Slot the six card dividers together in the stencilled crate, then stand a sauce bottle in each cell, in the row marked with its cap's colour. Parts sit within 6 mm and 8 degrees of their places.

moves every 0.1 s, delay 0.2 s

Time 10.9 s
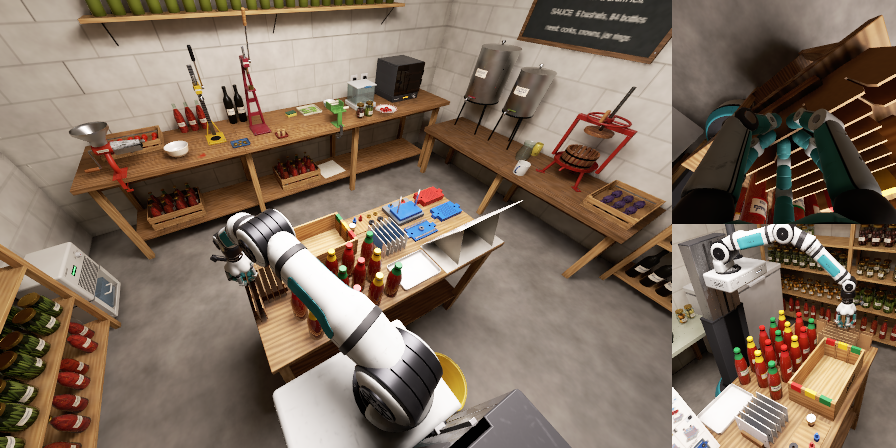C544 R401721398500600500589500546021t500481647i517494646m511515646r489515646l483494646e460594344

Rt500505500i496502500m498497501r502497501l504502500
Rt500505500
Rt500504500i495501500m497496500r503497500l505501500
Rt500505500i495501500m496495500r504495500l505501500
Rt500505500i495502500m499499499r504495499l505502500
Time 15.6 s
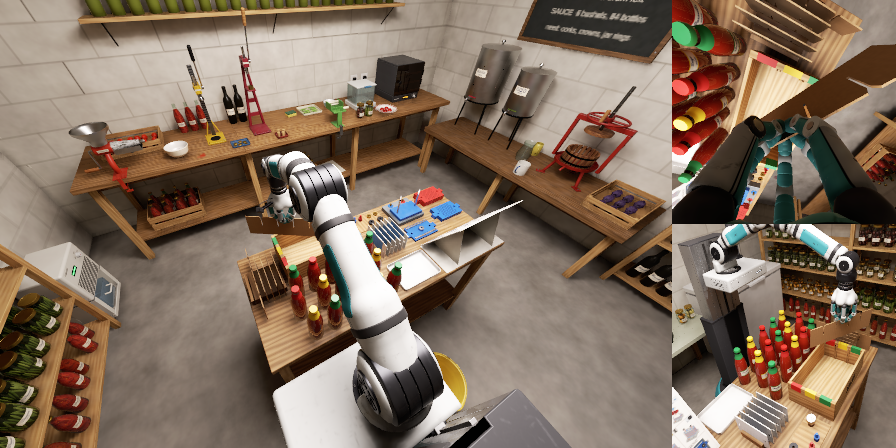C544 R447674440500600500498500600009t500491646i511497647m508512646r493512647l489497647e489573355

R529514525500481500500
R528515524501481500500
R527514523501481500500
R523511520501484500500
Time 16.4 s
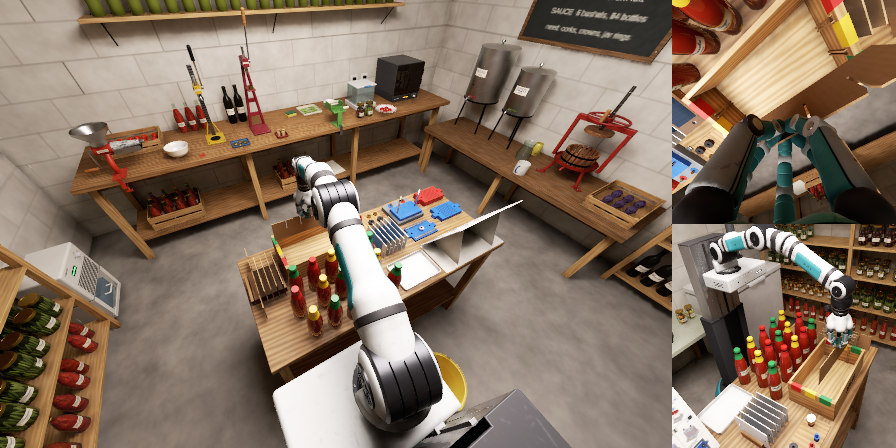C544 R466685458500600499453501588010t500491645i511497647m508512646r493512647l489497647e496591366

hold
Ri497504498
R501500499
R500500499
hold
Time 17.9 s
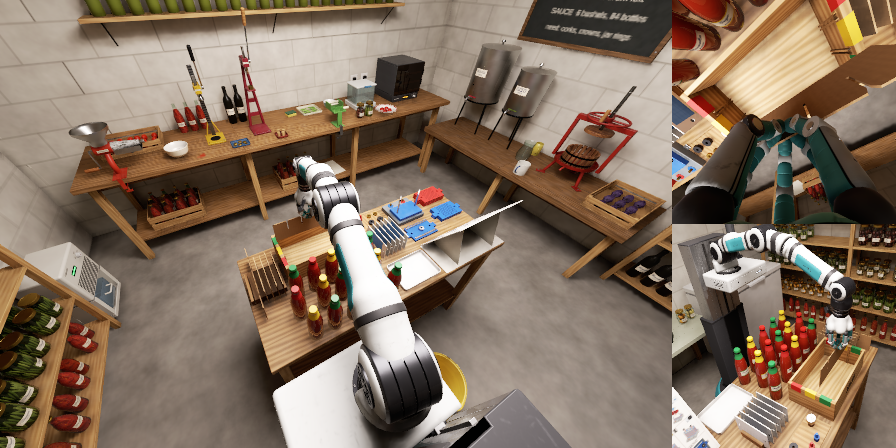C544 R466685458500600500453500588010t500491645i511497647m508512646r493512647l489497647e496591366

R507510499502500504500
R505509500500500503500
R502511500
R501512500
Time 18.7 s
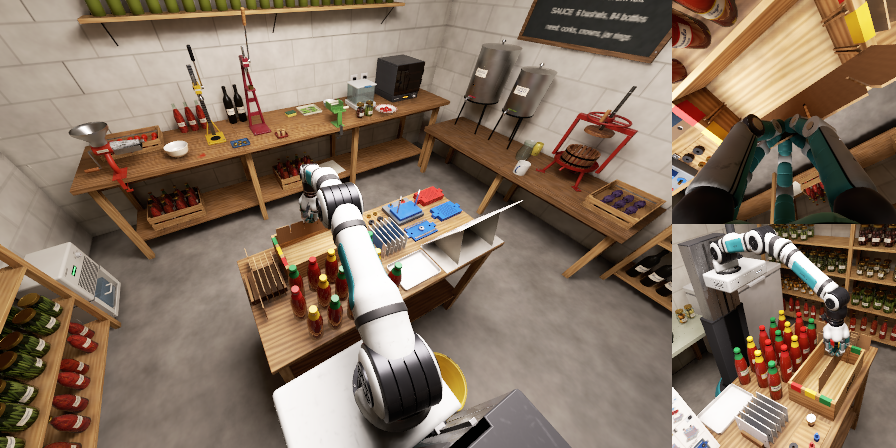C544 R468693459495600501453497588010t500491645i511497647m508512646r493512647l489497647e499593367

R499505498501500498500l502504498
R498506497502500497500
R498508497502500497500
R498508497
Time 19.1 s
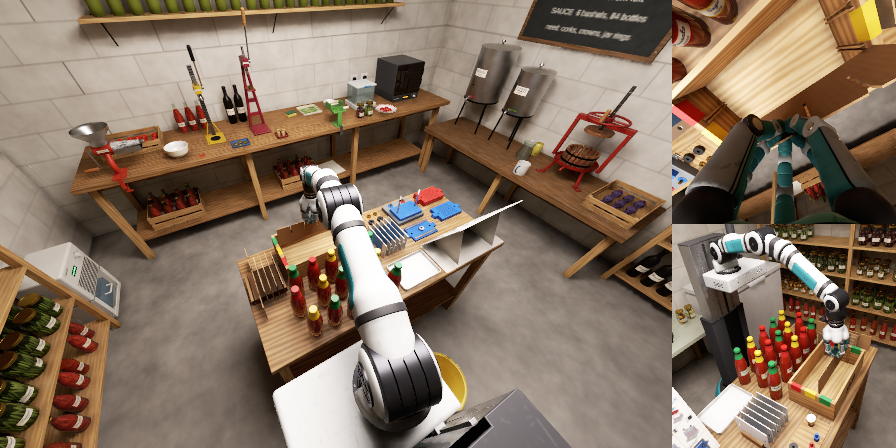C544 R468695459496600501453497588010t500491645i511497647m508512646r493512647l489497647e498594367

R499508498501500499500
R500506499
R501504499
hold
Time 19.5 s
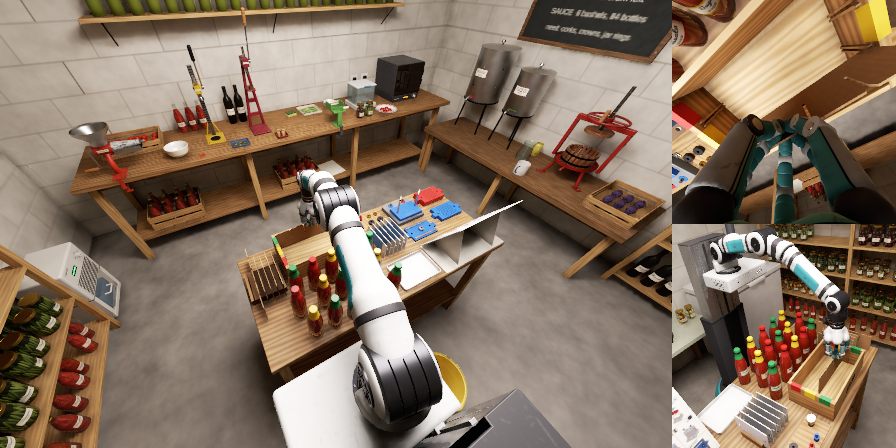C544 R467699458499600503453497588010t500491645i511497647m509512647r494512647l489497646e497594367

Rt500502499
hold
hold
Rl501505499
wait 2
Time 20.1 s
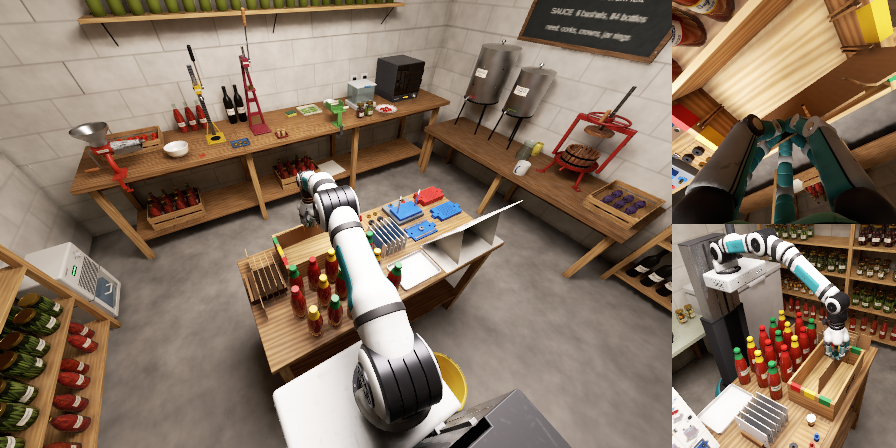C544 R467700458499600503453496588010t500491645i511497647m509513647r494512647l489497647e497595367

Rl501505498
hold
R501498499
R501494499
R501488499
R501481499
R501476499
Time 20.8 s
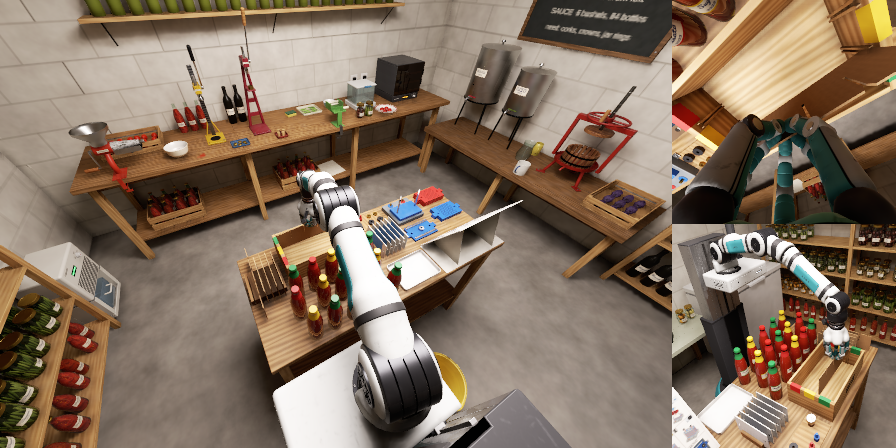C544 R467699458499600503453496588010t500491645i511497647m508513647r493512647l489498646e497594367

R501475499
R501479498499500500500
R501482499499500501500
R501485499499500501500
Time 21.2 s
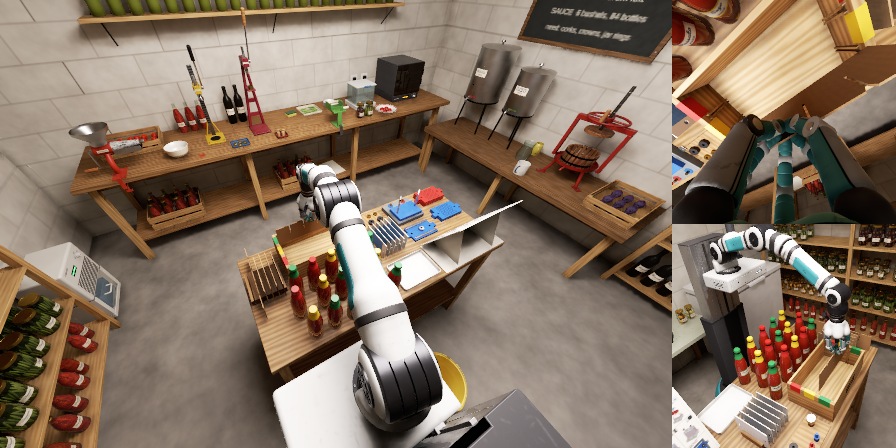C544 R467690458499600504453496588010t500491645i511497647m508513647r493512647l489498646e497589366

R501491499498501502500
R502498498497501503500
R502502498
hold
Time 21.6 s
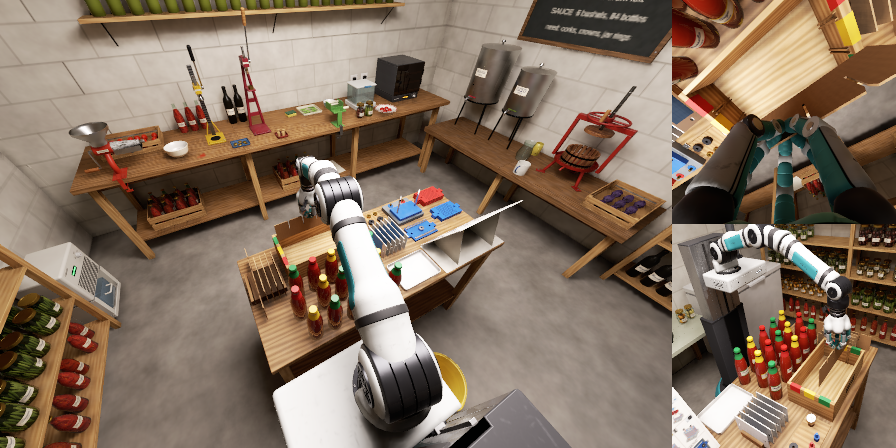C544 R468685458497600501454498589010t500491645i511497647m508513647r493512647l489498646e498588366

hold
hold
hold
hold
hold
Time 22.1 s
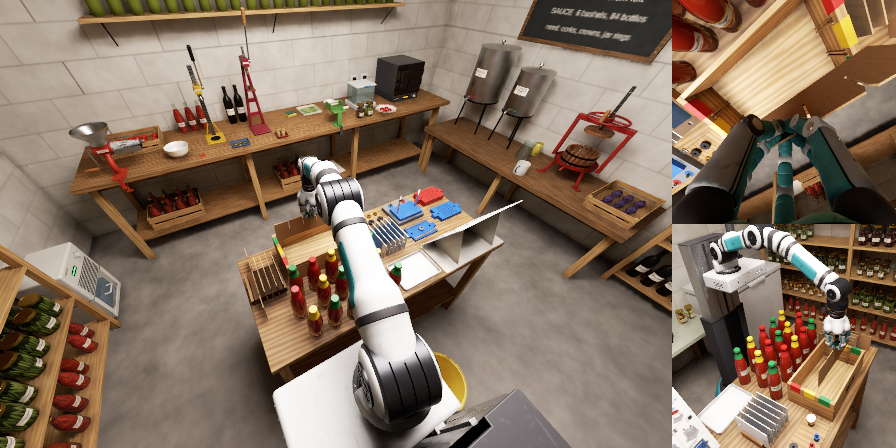C544 R468685458495600500454498589010t500491645i511497647m508513647r493512647l489497646e499588366

Rl502504498
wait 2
R502504501500500501500
R504509502501501502500
R505512502500501502500
R504510501499500502500
R502511500
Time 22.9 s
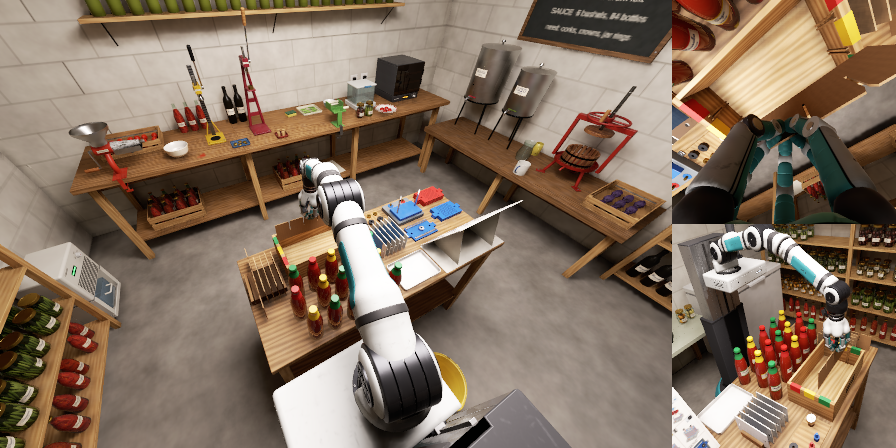C544 R469689459493600500455497589010t500491645i511497647m508513647r493512647l489497646e499590367

R502511499500500501500
R503507500
R505504501
R503503501
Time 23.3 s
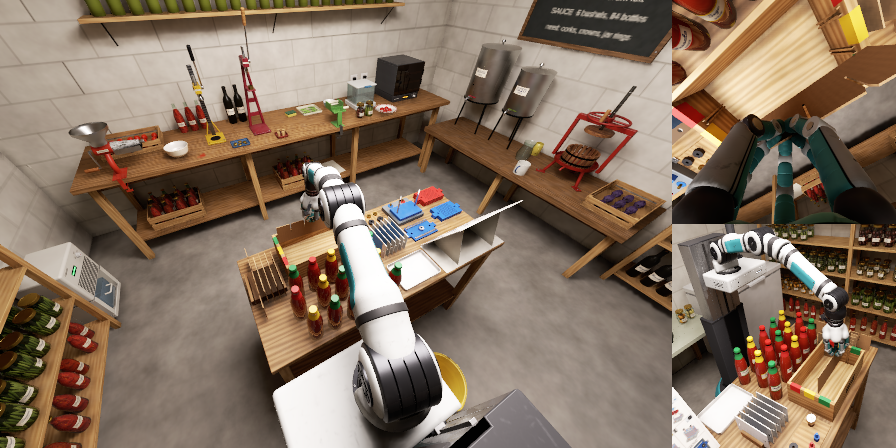C544 R469693459492600499455497589010t500491645i511497647m508513647r493512647l489497646e500593368

R501503499
R499504498501500498500
R498505497502500497500
R498508497502500497500
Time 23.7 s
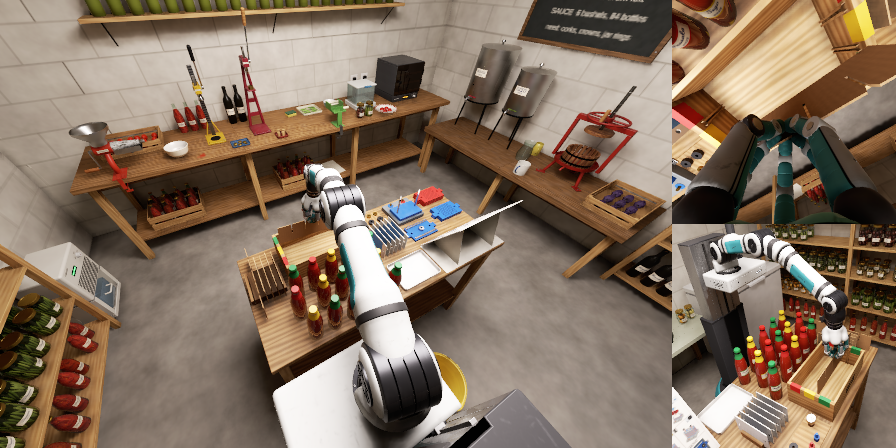C544 R470695460492600499455497589010t500491645i511497647m508513647r493512647l489497646e500595368

R499508498502500498500
R500508498
R501506499m497495498
R502504499
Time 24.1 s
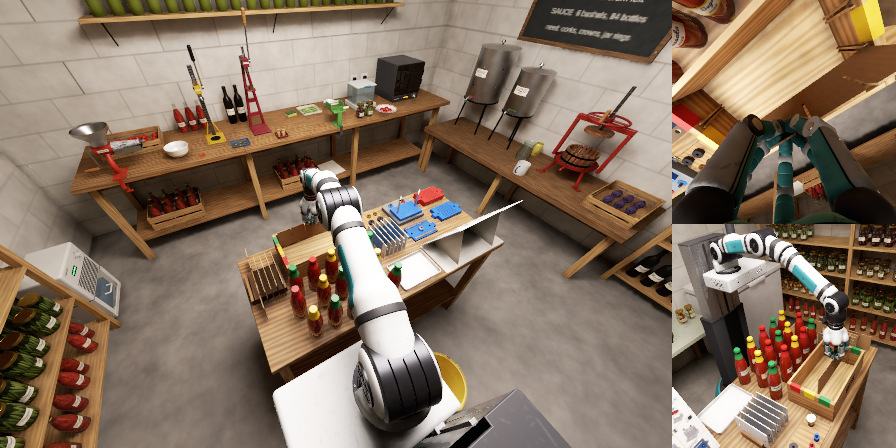C544 R468698459496600502454496589010t500491645i511497647m509513647r494512647l489498646e498595368

hold
Ri496504497
Ri495504497
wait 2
Ri495503497
hold
Rt500501499
Rl501505499
hold
R503496500
R503490500i494503497
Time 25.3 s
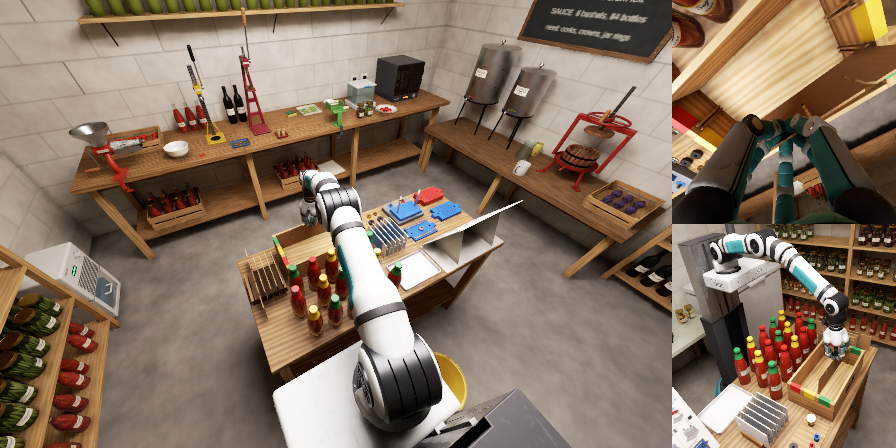C544 R468699459496600502454496589010t500490645i512497647m509513647r494512646l490498646e498596368

R503481499t500502499
R502475499m497495497
R501475499
R500479499
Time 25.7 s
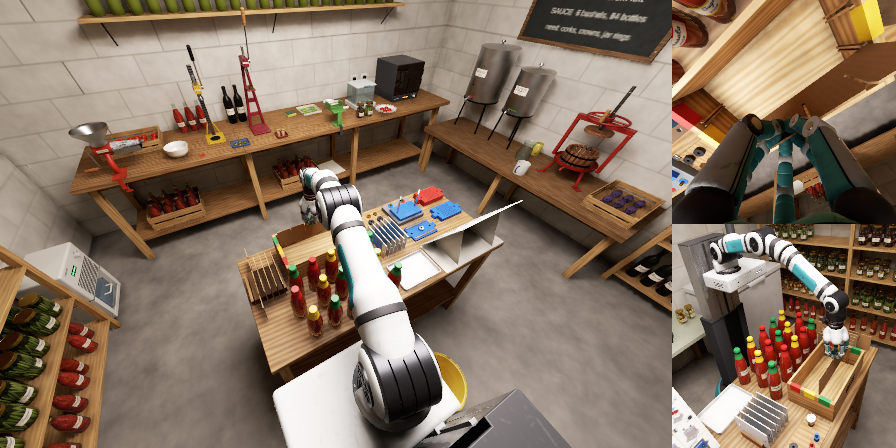C544 R469694459496600502454496589010t500490645i511497647m508512647r494512647l489498647e498591367

R500482498499500500500
R500484498499500501500
R500491498499501502500l502504498
R501499497498501503500
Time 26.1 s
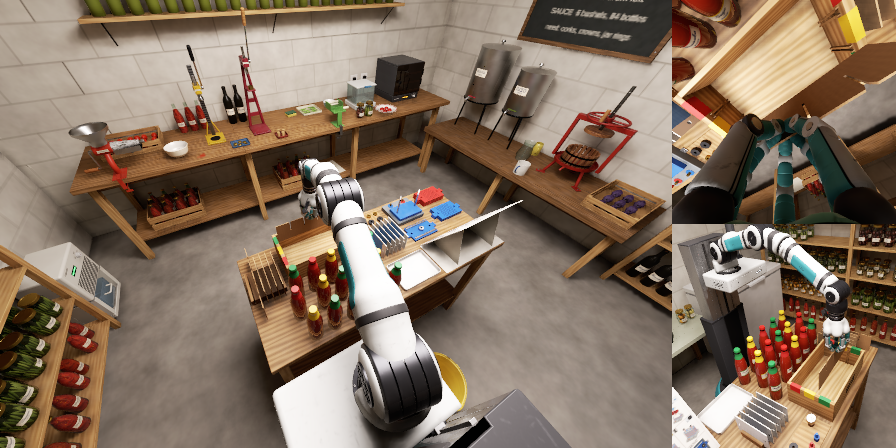C544 R468686459496600502454497589010t500490645i511497647m508512647r493512647l489498647e499587366

R501502498
R501501499
Ri496504497
Rl503504498
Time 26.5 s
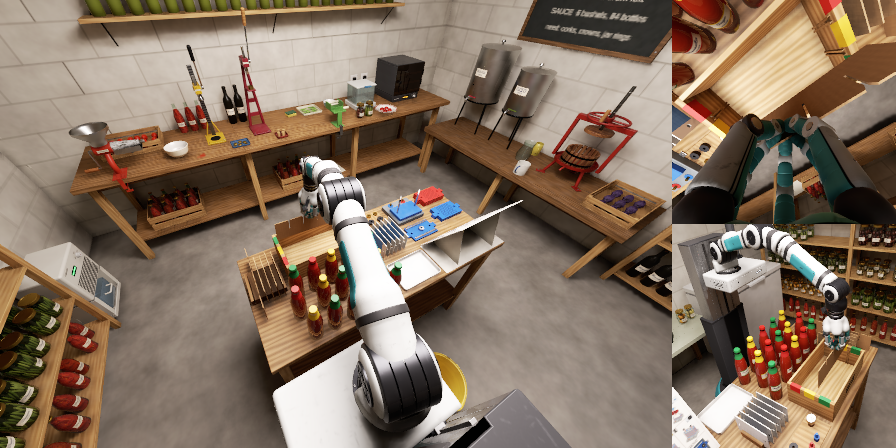C544 R468685458493600500455497589010t500490645i511497647m508512647r493512647l489497647e499588366

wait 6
Rt500501498
R501500499
R501504500501500499500
R502508502t500502499l503504498
R502511502500500501500
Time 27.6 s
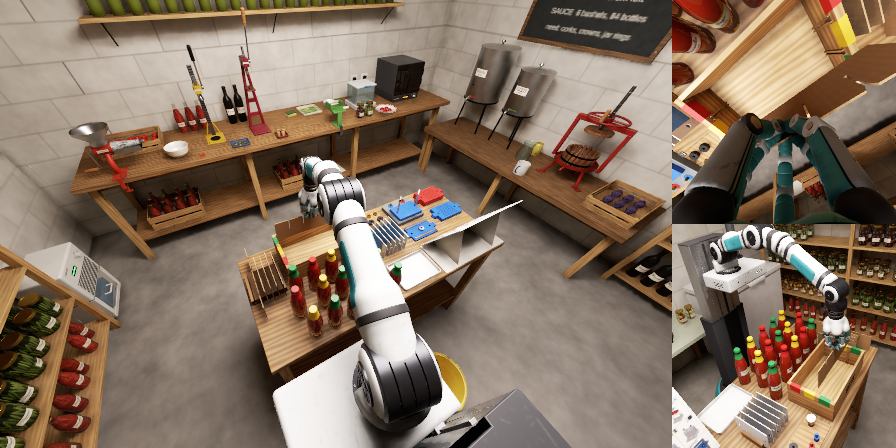C544 R468686458493600500455497589010t500490644i511497647m508512647r493512647l489497647e499588366

R503511501499500502500
R503511499l504504498
R502511499
R503507500
